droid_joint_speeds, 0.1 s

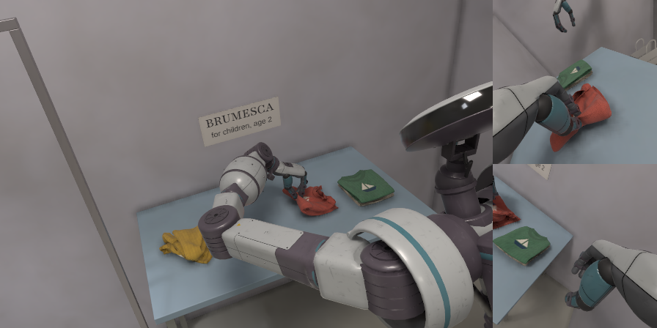R joints 65 100 -41 122 74 -50 34, 590 -512 208, 1 -1 -100, 100 0 1, 46, tips 21 25 153, 30 91 155, 6 91 154. L joints 104 28 -81 72 114 -64 -62, 811 -2 73, -1 -9 -100, 9 99 -9, 0, tips 22 -47 154, 32 -65 155, 6 -63 153. Torso joints 420. Base. Camera -309 608 1030, 80 -29 -53, -42 -90 -13

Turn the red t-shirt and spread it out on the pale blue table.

[0.00, 0.00, 0.00, 0.00, 0.00, 0.00, 0.00, 0.61, 0.000, 0.000, 0.000, 0.000, 0.000, 0.000, 0.000, 0.000, 0.000, 0.01, -0.02, 0.06, 0.00, 0.04, -0.02, 0.02, 1.00, 0.000, 0.000, 0.000, 0.000, 0.000, 0.000, 0.000, 0.000, 0.000, 0.001, 0.000, 0.000, 0.00]
